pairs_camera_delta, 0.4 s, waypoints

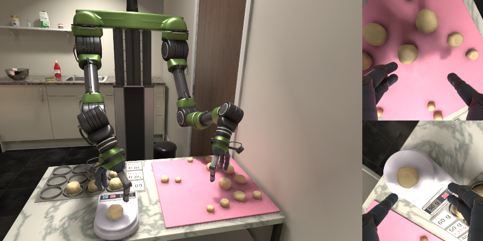R -216 227 729, -5 94 33, -85 -21 49, 88, tips 0 -53 145, 12 52 146, -12 52 146. L 146 202 895, -4 95 32, -53 25 -81, 88, tips 0 53 145, 12 -52 147, -12 -52 147. Base. Camera 563, 4 -95 -32

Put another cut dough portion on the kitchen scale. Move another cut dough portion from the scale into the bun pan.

R: position x=+18 y=+17 z=-32 rotation rx=-0.5 ry=+0.1 rz=-0.2 grip=+1 thumb thumb_x=+0 thumb_y=-1 thumb_z=+0 index index_x=+0 index_y=+0 index_z=+0 middle middle_x=+0 middle_y=+0 middle_z=+0 | L: position x=+35 y=+20 z=+29 rotation rx=+0.1 ry=+0.1 rz=+0.0 grip=+1 thumb thumb_x=+0 thumb_y=+0 thumb_z=+0 index index_x=+0 index_y=+0 index_z=+0 middle middle_x=+0 middle_y=+0 middle_z=+0 | base forward=+0 left=+0 turn_left=+0.0
